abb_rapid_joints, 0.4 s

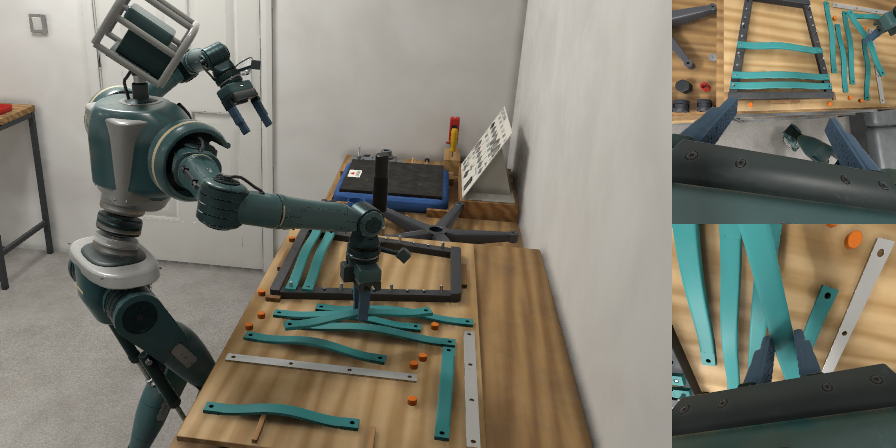R joints 78 111 -92 101 -89 77 13, 244 -595 894, -1 0 -100, -38 -93 1, 25. L joints 109 29 -71 125 -82 72 -136, 323 -37 1160, 26 -54 -80, -86 -50 7, 110. Torso joints 379. Base. Camera -603 -1615 1641, 56 74 -38, 80 -60 3
T_ROB_R: MoveAbsJ [77.5,110.6,-91.6,101.3,-88.6,76.6,12.7], vmax, fine, tool0;
T_ROB_R: g_MoveTo 25.4;
T_ROB_L: MoveAbsJ [109.4,29.5,-71.2,124.9,-81.6,72.5,-135.6], vmax, fine, tool0;
T_ROB_L: g_MoveTo 110.0;
Set_torso [379.1];
Set_base [0.0,0.0,0.0];

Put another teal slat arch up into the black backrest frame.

T_ROB_R: MoveAbsJ [76.4,98.5,-87.8,102.2,-90.3,78.7,8.5], vmax, fine, tool0;
T_ROB_R: g_MoveTo 0.2;
T_ROB_L: MoveAbsJ [109.4,29.5,-71.2,125.0,-81.6,72.5,-135.5], vmax, fine, tool0;
